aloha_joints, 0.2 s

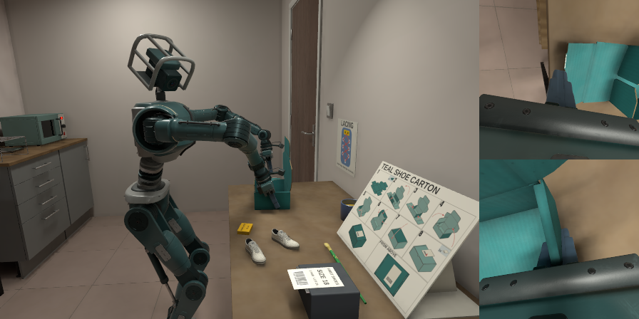R joints 91 24 -123 97 57 -56 96, 512 -112 23, 41 -3 -91, -10 -100 -1, 9. L joints 95 46 -119 80 107 -53 15, 548 271 71, 13 -22 -97, -22 -96 18, 0. Torso joints 408. Base. Camera 296 -1334 507, 5 97 -22, 100 -6 -3
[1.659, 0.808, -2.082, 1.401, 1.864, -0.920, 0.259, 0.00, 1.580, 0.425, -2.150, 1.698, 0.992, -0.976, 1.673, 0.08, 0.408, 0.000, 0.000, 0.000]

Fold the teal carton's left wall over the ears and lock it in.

[1.603, 0.782, -2.110, 1.334, 1.898, -0.861, 0.289, 0.01, 1.562, 0.422, -2.159, 1.698, 0.943, -0.974, 1.716, 0.00, 0.407, 0.000, 0.000, 0.000]
